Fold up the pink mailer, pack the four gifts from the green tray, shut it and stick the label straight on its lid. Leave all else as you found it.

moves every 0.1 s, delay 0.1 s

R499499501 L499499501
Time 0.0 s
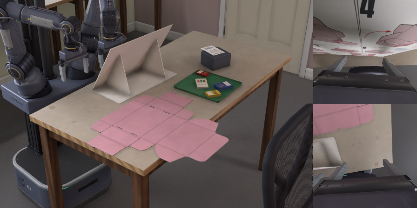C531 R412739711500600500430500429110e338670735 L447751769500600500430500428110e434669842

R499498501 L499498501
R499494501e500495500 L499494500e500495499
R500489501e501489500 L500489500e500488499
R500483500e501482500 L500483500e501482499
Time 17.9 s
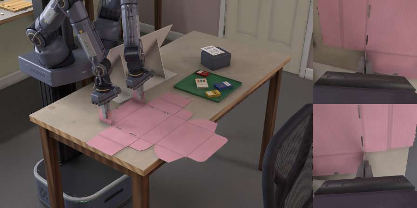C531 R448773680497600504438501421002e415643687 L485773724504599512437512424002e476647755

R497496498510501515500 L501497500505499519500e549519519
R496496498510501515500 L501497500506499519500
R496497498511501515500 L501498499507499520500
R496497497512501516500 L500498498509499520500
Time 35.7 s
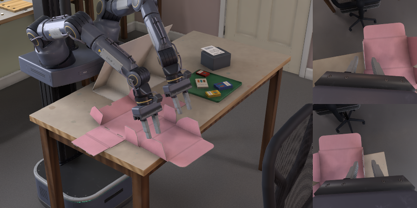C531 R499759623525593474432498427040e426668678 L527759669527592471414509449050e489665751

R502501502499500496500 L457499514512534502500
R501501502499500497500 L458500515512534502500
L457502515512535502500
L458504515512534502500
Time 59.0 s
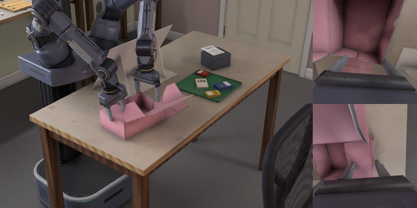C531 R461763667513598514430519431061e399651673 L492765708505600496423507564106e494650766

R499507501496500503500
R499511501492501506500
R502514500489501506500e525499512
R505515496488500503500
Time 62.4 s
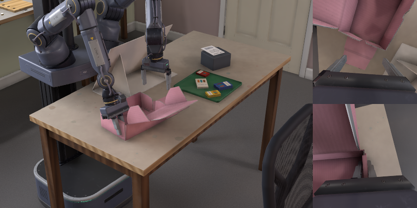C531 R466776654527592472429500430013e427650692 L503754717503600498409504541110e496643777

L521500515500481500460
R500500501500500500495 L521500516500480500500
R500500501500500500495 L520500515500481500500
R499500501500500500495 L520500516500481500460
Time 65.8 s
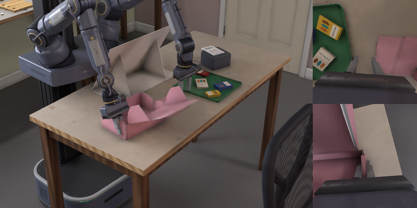C531 R466777654528592472429500430009e428651692 L534773739502600502428503431040e506653779

R499514501500500501508
R499512500
R499511500
hold
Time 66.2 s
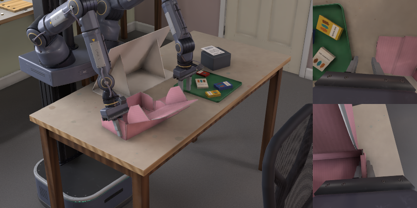C531 R466779654527592472429500430009e429652691 L534773739502600502428503431040e506653779

hold
hold
hold
R500510500
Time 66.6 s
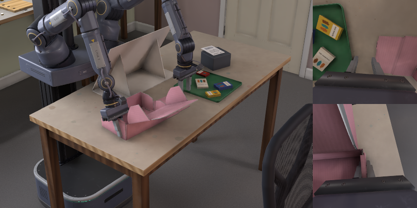C531 R466779654526593473429500430009e429652691 L534773739502600502428503431040e506653779

R500512500
R500514500
R500514500
R500514499
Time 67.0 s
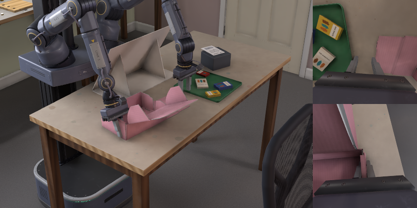C531 R466779654526593473429499430009e428653691 L534773739502600502428503431040e506653778

hold
hold
hold
R500516499
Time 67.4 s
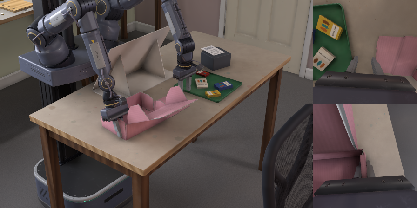C531 R466779654526593473429499430009e428653690 L534773739502600502428503431040e506653778

R500517499
hold
R500517499
hold
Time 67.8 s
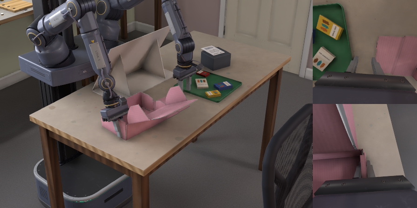C531 R466779654526593473429499430009e428653690 L534773739502600502428503431040e506653778

hold
hold
hold
hold
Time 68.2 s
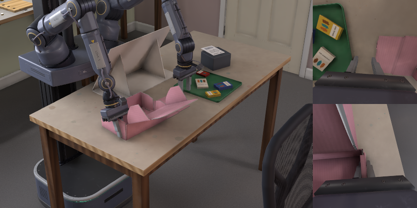C531 R466780654526593473429499430009e428653690 L534773739502600502428503431040e506653778

hold
hold
hold
hold
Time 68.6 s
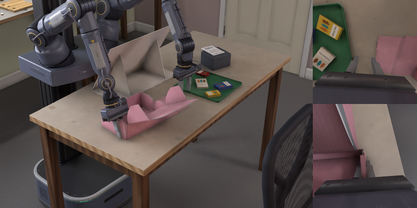C531 R466780654525593473429499430009e428653690 L534773739502600502428503431040e506653779

R500510499499500498504 L501514497500499500500
R500504499 L502527494
R500503499 L499524495
L497510496500499499500
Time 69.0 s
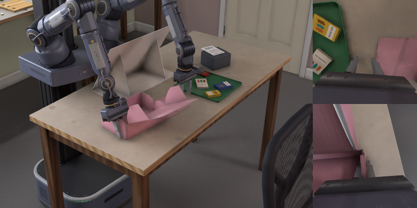C531 R466779654526593474429500430009e428653690 L535780737502600502429503430040e508659775

L493502495
L492501493
L493500495
L494499496
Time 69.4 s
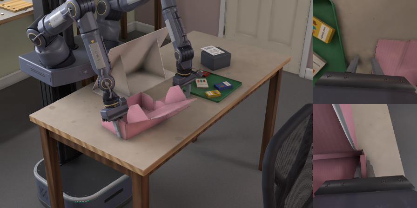C531 R466779654525593474429500430009e428653690 L534781736503600503429504429039e507659773

R501503500498500498500 L495494496
L495487496
L493475494
L490464492
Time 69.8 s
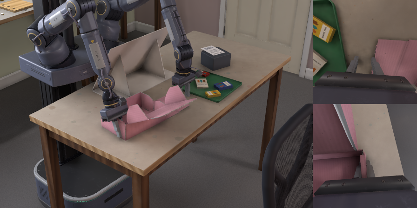C531 R465779654525593473428499430009e428652690 L533778736503600503430505429039e505655774

L485457486
L482455483
L486469487
hold
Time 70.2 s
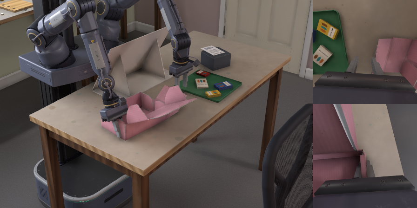C531 R465779654525593473428499430009e428653690 L528761731503600503429504429040e499646777

hold
hold
L500499501
L506498507
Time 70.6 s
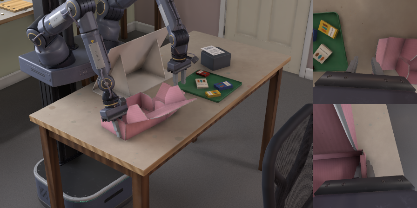C531 R465779654525593473428499430009e428652690 L527760730503600503429504429040e499645777

L514499515
L518513519
L515530517
L509544510
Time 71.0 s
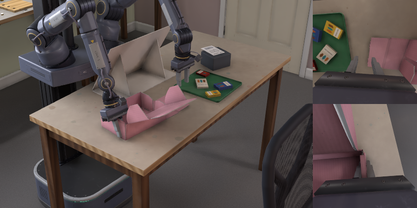C531 R465779654525593474429499430009e428653690 L533763736502600502429503429040e503649779

L504546504
L499535500
L496523498
L494510495
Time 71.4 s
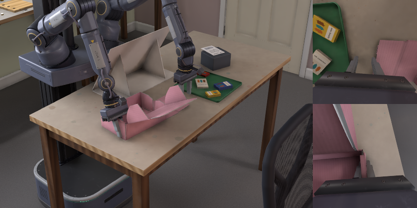C531 R466779654525593474429499430009e428652690 L535780737502600502429503429040e507659774

L493501494499500501508
L493487494495500505500
L493475494489501511518
L490466491486501513500
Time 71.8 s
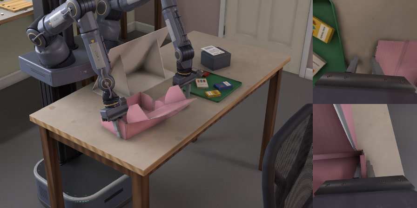C531 R465779654525593473429499430009e428652690 L533778736499600499429498429044e509657780

L485465487486500513515
L482467483488500512500
L480470481489500511508
L477473478491500509500
